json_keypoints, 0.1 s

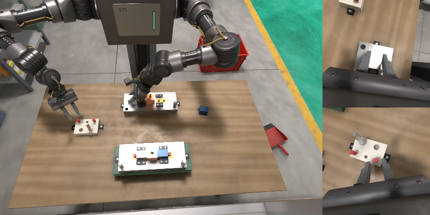R 517 -325 71, 43 24 -87, 49 -87 0, 29. L 435 -54 80, -1 -53 -85, -100 2 0, 30. Camera 926 38 836, -49 7 -87, 7 100 3
{"right": {"points": [466.0, -353.7, 175.2, 505.4, -303.3, 70.8, 529.5, -346.2, 70.8]}, "left": {"points": [435.6, 9.9, 181.5, 409.9, -53.8, 80.1, 459.5, -54.6, 80.1]}}

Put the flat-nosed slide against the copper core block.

{"right": {"points": [466.3, -352.5, 170.1, 505.6, -302.2, 65.6, 529.7, -345.1, 65.6]}, "left": {"points": [435.5, 10.8, 178.8, 424.3, -53.6, 77.7, 444.3, -53.7, 77.5]}}
